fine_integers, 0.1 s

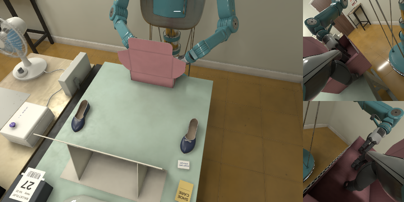R 423 -26 17, -5 1 -100, 1 100 1, 51, tips 15 15 124, 21 79 125, 3 81 125. L 416 121 26, 1 -4 -100, 0 100 -4, 4, tips 15 -38 122, 20 -56 123, 4 -57 123. Base. Camera 1297 244 850, -60 -19 -78, -28 96 -3
42284,-2592,1745,-85,-30953,-157,5055,1476,1454,12437,2111,7937,12509,345,8080,12502,41555,12050,2618,53,31301,-656,392,1544,-3797,12206,2047,-5637,12316,408,-5740,12276,0,0,0

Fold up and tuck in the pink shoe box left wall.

42188,-2755,701,-60,-30838,-145,5489,1406,1403,12459,2107,8018,12523,305,8768,12634,41568,11868,1554,55,31411,29,0,1842,-5738,11396,2072,-4668,11878,425,-5396,12158,-13,-4,-3
